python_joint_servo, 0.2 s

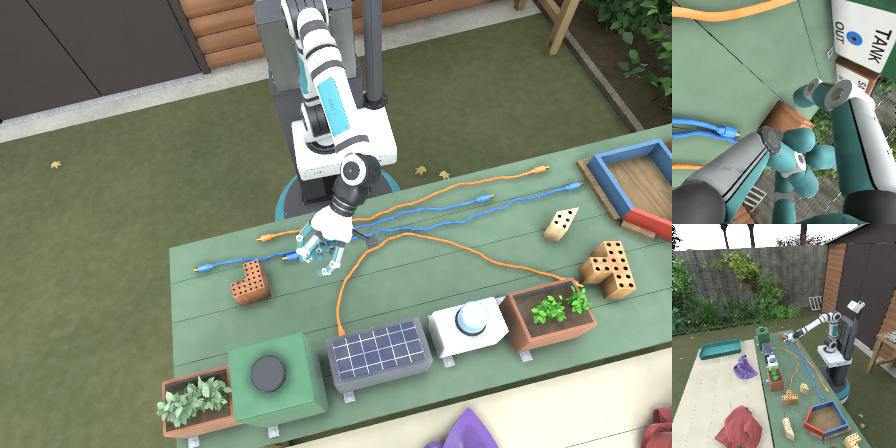R joints -8 -4 118 -52 52 123, 570 -85 101, 46 -56 -69, -11 -81 58, 41, tips 0 30 95, 27 -9 147, 16 22 108, -17 23 147, 16 4 113. Torso joints 428. Base. Camera 986 -9 1028, -48 -1 -88, 16 98 -10
arm.servo_j([-0.138, -0.076, 2.053, -0.903, 0.906, 2.148])
arm.gripper.move(0.041)
arm.move_thumb(0.000, 0.030, 0.095)
arm.move_index(0.027, -0.009, 0.147)
arm.move_middle(0.016, 0.022, 0.108)
arm.move_ring(-0.017, 0.023, 0.147)
arm.move_little(0.016, 0.004, 0.113)
torso.move(0.428)
base.move(0.000, 0.000, 0.000)

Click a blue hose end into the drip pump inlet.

arm.servo_j([-0.160, -0.062, 2.036, -0.891, 1.038, 2.263])
arm.gripper.move(0.039)
arm.move_thumb(0.000, 0.028, 0.100)
arm.move_middle(0.016, 0.022, 0.109)
arm.move_ring(-0.016, 0.022, 0.146)
arm.move_little(0.019, 0.006, 0.107)
